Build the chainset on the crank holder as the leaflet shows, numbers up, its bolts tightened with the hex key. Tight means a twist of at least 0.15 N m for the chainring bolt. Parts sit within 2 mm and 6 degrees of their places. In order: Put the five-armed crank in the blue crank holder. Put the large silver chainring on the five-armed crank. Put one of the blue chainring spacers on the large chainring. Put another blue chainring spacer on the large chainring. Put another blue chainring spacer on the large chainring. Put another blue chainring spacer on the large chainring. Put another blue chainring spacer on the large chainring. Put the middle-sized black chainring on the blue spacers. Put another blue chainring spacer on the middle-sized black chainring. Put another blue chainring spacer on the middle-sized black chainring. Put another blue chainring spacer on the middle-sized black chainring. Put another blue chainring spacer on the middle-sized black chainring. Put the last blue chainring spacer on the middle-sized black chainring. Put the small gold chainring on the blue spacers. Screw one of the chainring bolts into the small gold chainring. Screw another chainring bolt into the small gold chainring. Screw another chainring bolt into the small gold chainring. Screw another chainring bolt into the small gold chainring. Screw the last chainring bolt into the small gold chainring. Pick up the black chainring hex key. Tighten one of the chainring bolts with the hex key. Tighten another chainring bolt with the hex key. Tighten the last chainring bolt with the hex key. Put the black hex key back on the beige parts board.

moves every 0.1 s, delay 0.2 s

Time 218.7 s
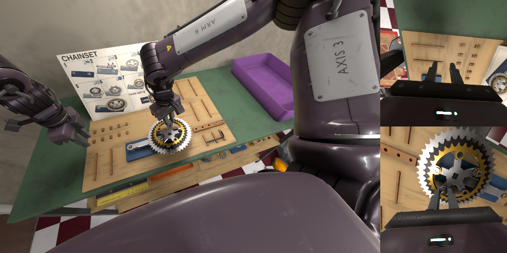C556 R475610333501600499439500421018e539502315 L400604307500600500467500595030e376519239

R501500500500443500500e497500500
R501500499500443500500e499503502
R501499499500444500500
R502499499500444500500e498500500
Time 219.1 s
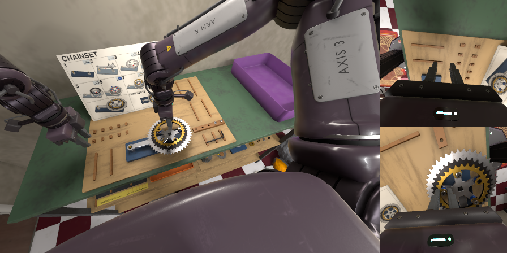C556 R475610333500600500532500405018e540503315 L400604307500600500467500595030e376519239

R502499499500444500500
R501500500500444500500
R501499500500448500491
R501499499500468500500
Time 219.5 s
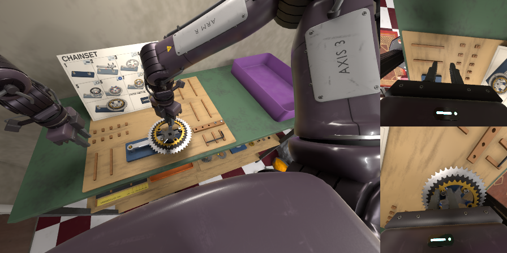C556 R475610333500600500588500453018e539502314 L400604307500600500467500594030e376519239

R501499499500489500500
hold
hold
hold
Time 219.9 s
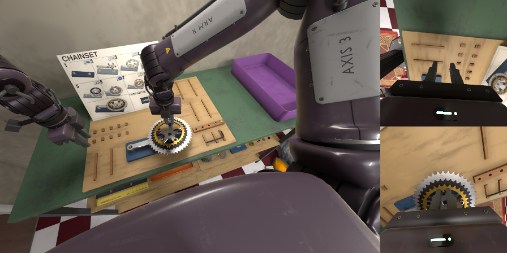C556 R475610333501600500600499502012e537499311 L400604307500600500467500594030e376519239

R502500500500525500497
R502500500500549500497
R502500500500556500497
R502500500500556500497
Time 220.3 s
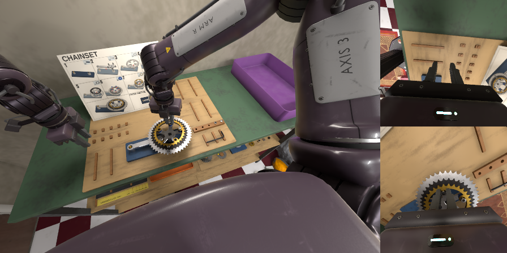C556 R475610333501600500597499476012e538500312 L400604307500600500467500595030e376519240

R502500499500556500497
R502500499501556500497
R502500499501556500497
R502500499500556500500e503513507
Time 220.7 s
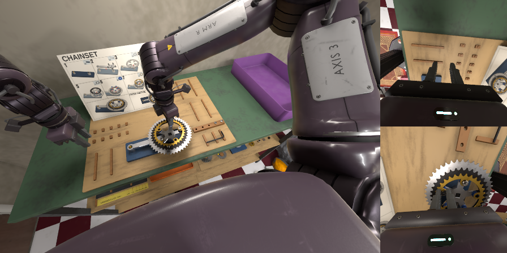C556 R475610333501600500544499410012e541506318 L400604307500600500467500594030e376519239

R502500499500557500500
R502500499500557500500
R502500499500556500497
R502500499500556500497e502512506
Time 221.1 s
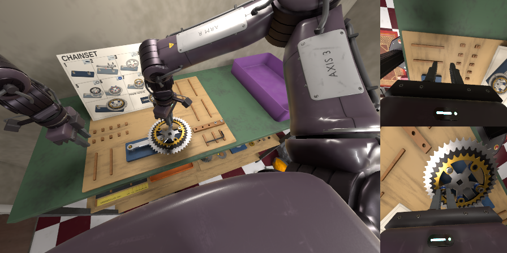C556 R475610333500600500460500409012e544512321 L400604307500600500467500594030e376519239

R502500499500556500497
R502500499500556500500e499503501
R502500499500556500500e498500500
R502500499500556500500e497499499
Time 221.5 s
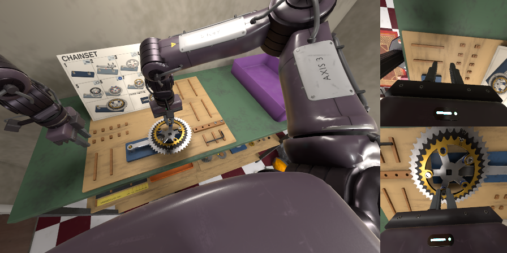C556 R475610333500600500404500472012e546518324 L400604307500600500467500594030e376519239

R501500499500557500500e498501500
R501500499500557500500e497500500
R501500499500556500500
R501500499500556500500e498500500
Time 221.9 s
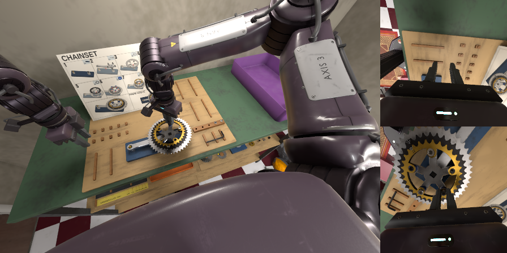C556 R475610333500600500417500556012e545517324 L400604307500600500467500594030e376519239

R501500499500556500500
R501500499501556500500e498498499
R501500500500557500500e498500500
R501500500500557500500e498499500
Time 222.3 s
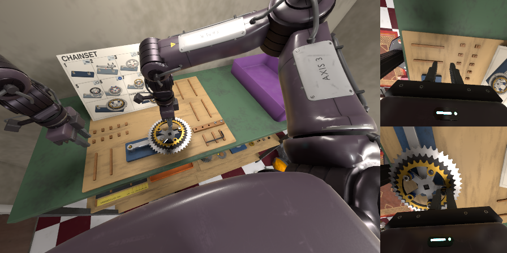C556 R475610333500600500489500599012e545518324 L400604307500600500467500595030e376519239

R501500500501556500500e498501500
R501500500501552500500
R501500500500533500500
hold
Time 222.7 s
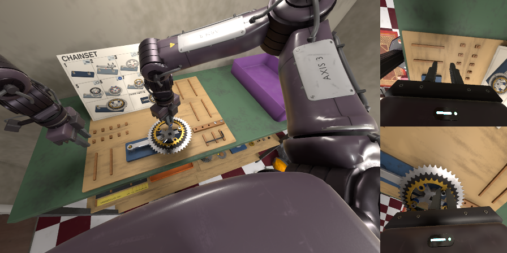C556 R475610333501600500568499573012e545517324 L400604307500600500467500594030e376519239

R501500500501502501497
R502500500501500501497
hold
hold
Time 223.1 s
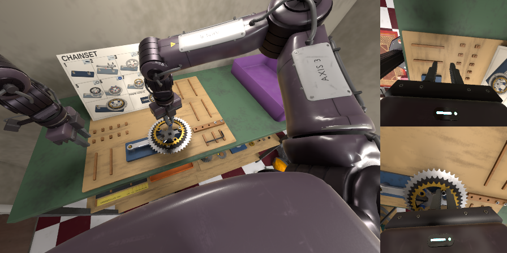C556 R475610333500600500581500559012e546519325 L400604307500600500467500594030e376519239

hold
hold
hold
R501500500500500500510
R501500500500500500509
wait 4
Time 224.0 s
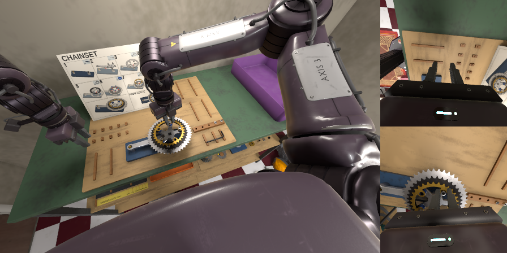C556 R475610333500600500581500559022e546519324 L400604307500600500467500595030e376519239

R501496499
R501489499e498490496
R503485499500497500500e499482493
R506486499500492500500e502483493
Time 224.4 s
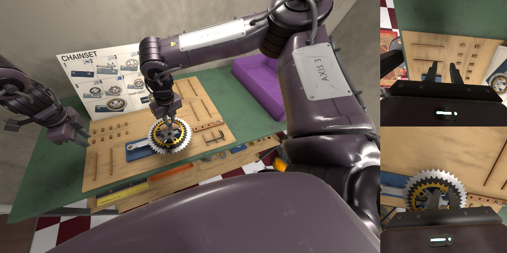C556 R475609333500600500581500559021e546517324 L400604307500600500467500594030e376519239

R514491501500481500503e509488494
R525496504500466500500e518491495
R531499506500455500500e523490494
R535500506500450500500e525490493
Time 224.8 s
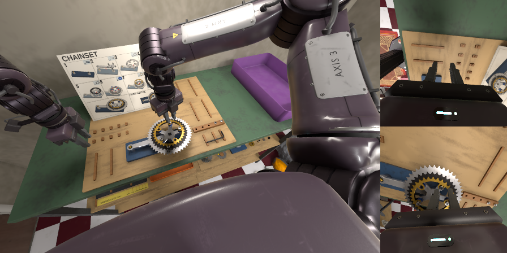C556 R479604334500600500566499576021e551511321 L400604307500600500467500594030e376519239

R536499505500448500500e525491492
R535499505500447500500e524491490
R535500506500447499500e523492489
R535499506500447499500e524497491
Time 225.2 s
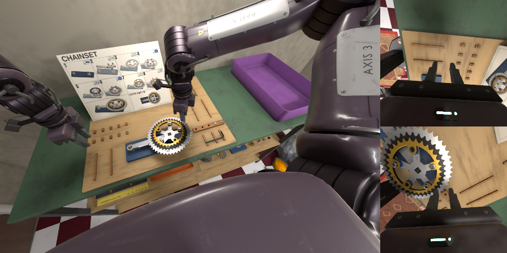C556 R492604336500600500504500600024e560507318 L400604307500600500467500595030e376519239

R535499506500448500500e527503493
R535500506500449500500e525503492
R535501506500449499500e525507494
R534504505500449499500
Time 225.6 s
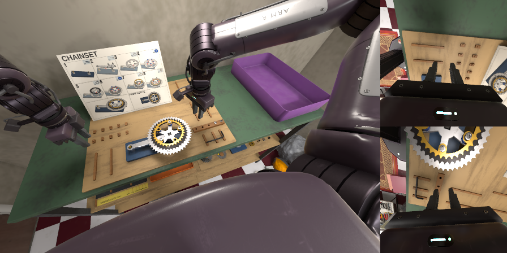C556 R507604339500600500430500572024e573506313 L400604307500600500467500595030e376519239

R532513505500451500500e521512496
R528527505500456500500e521527503
R523534504500465500500e518535508
R514528502500480500500e511529507
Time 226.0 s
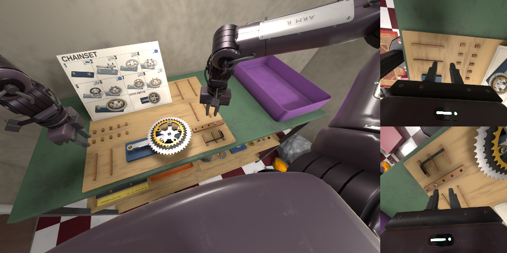C556 R522607342500600500400500502024e584510310 L400604307500600500467500595030e376519239

R506516500501492500500e504517505
Re500508503
R500500498
hold
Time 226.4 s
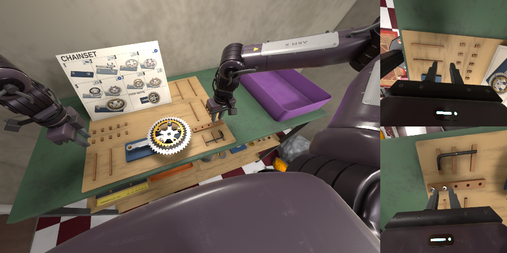C556 R529619343500600500405500468024e590522312 L400604307500600500467500595030e375519239

hold
hold
hold
R499499499
hold
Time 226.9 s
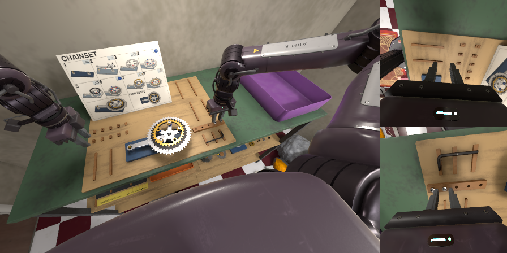C556 R529619343500600500405500468024e590522312 L400604307500600500467500594030e375519239

hold
hold
R500506499
R499513498e496509506
R500514499e498512506
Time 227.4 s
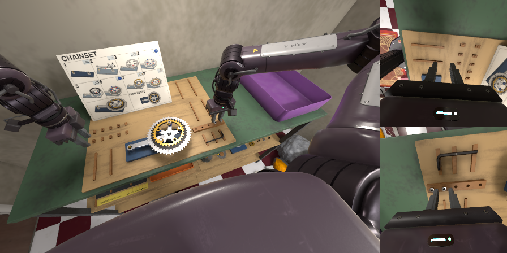C556 R528620343500600500405500468024e590523312 L400604307500600500467500595030e376519239

R501510499e497510505
R500505499500500500500e499505503
hold
hold
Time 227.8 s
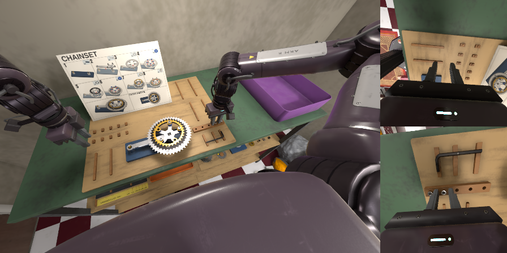C556 R528625343500600500405500468024e590526314 L400604307500600500467500595030e376519239

R500499499500500500484
hold
hold
hold
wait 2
